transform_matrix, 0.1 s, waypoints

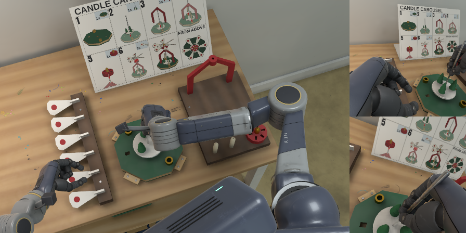R 503 1 115, 3 23 -97, 95 -30 -4, 0, tips 15 40 124, 21 50 125, 4 52 125, -13 47 122, -28 49 109. L 407 203 182, 6 -71 -70, -100 1 -9, 8, tips 15 -31 124, 16 -63 125, 6 -44 75, -10 -40 66, -21 -39 60. Base. Camera -37 88 1307, 42 -14 -90, -32 -95 -1
right matrix: 0.296 0.955 0.033 0.503 0.928 -0.295 0.226 0.001 0.225 -0.036 -0.974 0.115; gripper: 0.000; thumb: 0.015 0.040 0.124; index: 0.021 0.050 0.125; middle: 0.004 0.052 0.125; ring: -0.013 0.047 0.122; little: -0.028 0.049 0.109
left matrix: -0.066 -0.996 0.057 0.407 -0.704 0.007 -0.710 0.203 0.707 -0.087 -0.702 0.182; gripper: 0.008; thumb: 0.015 -0.031 0.124; index: 0.016 -0.063 0.125; middle: 0.006 -0.044 0.075; ring: -0.010 -0.040 0.066; little: -0.021 -0.039 0.060
base: 0.000 0.000 0.000

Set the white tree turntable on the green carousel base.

right matrix: 0.297 0.952 0.069 0.498 0.926 -0.305 0.222 0.001 0.233 -0.002 -0.973 0.112; thumb: 0.014 0.048 0.121; index: 0.020 0.046 0.123; middle: 0.005 0.047 0.123
left index: 0.014 -0.063 0.126; ring: -0.010 -0.041 0.065
